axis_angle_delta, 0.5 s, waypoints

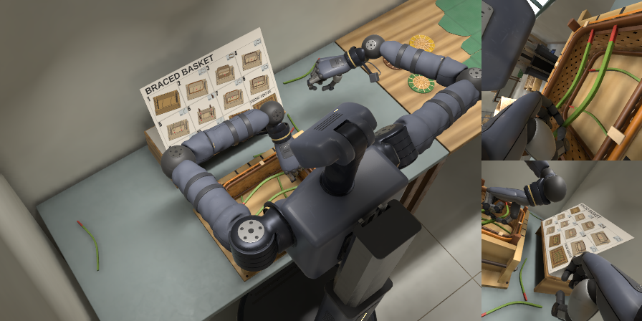R 440 -316 961, 13 28 -95, 40 86 31, 9, tips 17 30 107, 18 64 108, 7 44 74, -10 40 66, -21 39 60. L 279 -86 892, -7 -27 -96, 95 -33 3, 0, tips 17 -36 107, 19 -54 108, 7 -45 62, -10 -42 56, -21 -38 54. Base. Camera -335 554 2410, 42 -30 -86, -59 -81 0

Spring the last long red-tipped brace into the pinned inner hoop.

right position: 0.0 0.1 0.0; rotation: -0.18 -0.05 0.98 0.5; gripper: 0.8; thumb: 0.0 0.0 0.0; index: 0.0 0.0 0.0; middle: 0.0 0.0 -0.1; ring: 0.0 0.0 -0.1; little: 0.0 0.0 0.0
left position: -0.1 -0.2 -1.6; rotation: 0.98 -0.15 0.10 4.7; thumb: 0.2 -0.8 -0.5; index: 0.1 0.8 -0.5; middle: 0.0 0.0 0.0; ring: 0.0 0.0 0.0; little: 0.1 -0.1 0.0
base: 0.0 0.0 0.0
